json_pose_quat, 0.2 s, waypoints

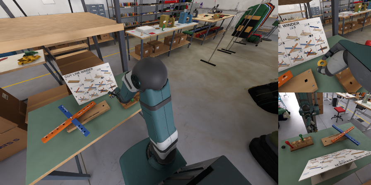R 577 125 176, 42 61 -67, 82 -57 0, 13, tips 15 28 124, 15 66 125, 7 45 63. Base. Head -25 47. Camera 12 139 753, 62 -29 -73, -43 -90 0
{"arm": {"position": [0.577, 0.125, 0.176], "rotation": [0.187, -0.810, -0.424, -0.359], "gripper": 0.013, "thumb": [0.015, 0.028, 0.124], "index": [0.015, 0.066, 0.125], "middle": [0.007, 0.045, 0.063]}, "base": [0.000, 0.000, 0.000], "head": [-0.445, 0.815]}

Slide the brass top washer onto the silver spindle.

{"arm": {"position": [0.573, 0.227, 0.176], "rotation": [0.219, -0.768, -0.495, -0.343], "gripper": 0.000, "thumb": [0.016, 0.037, 0.122], "index": [0.016, 0.058, 0.123]}, "head": [-0.442, 0.815]}
